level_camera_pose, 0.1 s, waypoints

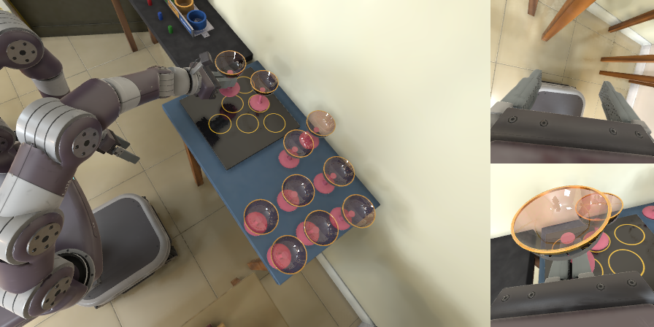R 10 609 523, 78 43 46, 51 0 -86, 9. L -349 888 399, 52 85 -5, 57 -39 -72, 94. Base. Camera 1515, 8 92 38, 100 -9 0
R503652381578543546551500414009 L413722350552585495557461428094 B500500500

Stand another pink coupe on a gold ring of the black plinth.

R506657395574543552557500418006 L413722350553585495557461428094
